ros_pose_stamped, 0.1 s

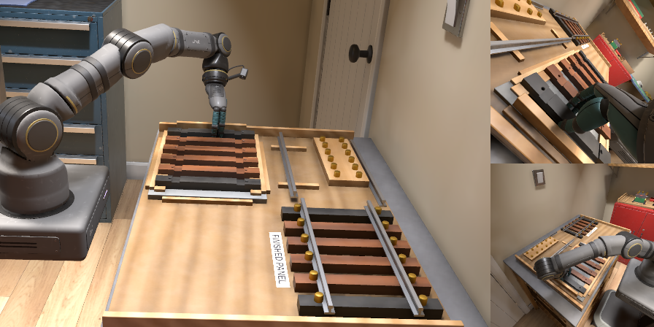R 428 316 52, -1 1 -100, 2 -100 -1, 24, tips 13 20 106, 18 58 107, 2 57 108. Base. Camera 406 -1036 578, 6 91 -41, 100 -4 6
pose: {position: {x: 0.4278, y: 0.3155, z: 0.0523}, orientation: {x: -1.000, y: -0.012, z: 0.006, w: 0.004}}
gripper: {position: 0.0242}
thumb: {thumb_x: 0.0126, thumb_y: 0.0204, thumb_z: 0.1064}
index: {index_x: 0.0184, index_y: 0.0575, index_z: 0.1073}
middle: {middle_x: 0.0020, middle_y: 0.0570, middle_z: 0.1078}
base: {forward: 0.0000, left: 0.0000, turn_left: 0.000}

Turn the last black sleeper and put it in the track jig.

pose: {position: {x: 0.4275, y: 0.3135, z: 0.0618}, orientation: {x: -1.000, y: -0.012, z: 0.006, w: 0.004}}
gripper: {position: 0.0277}
thumb: {thumb_x: 0.0126, thumb_y: 0.0190, thumb_z: 0.1064}
index: {index_x: 0.0184, index_y: 0.0606, index_z: 0.1073}
middle: {middle_x: 0.0020, middle_y: 0.0600, middle_z: 0.1078}
base: {forward: -0.0001, left: 0.0002, turn_left: 0.000}
